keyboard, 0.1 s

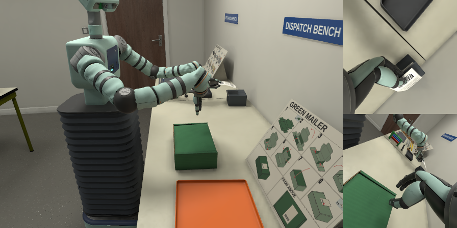R 98 421 966, -1 100 0, 17 0 99, 34, tips 13 16 105, 18 62 106, 3 63 105. L 287 446 1445, 100 6 0, 6 -100 0, 0, tips 13 -34 105, 17 -43 105, 3 -43 105. Base. Camera 585, -2 41 91, 100 5 0

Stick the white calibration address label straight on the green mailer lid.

R> x1 B -2 -14 0.3
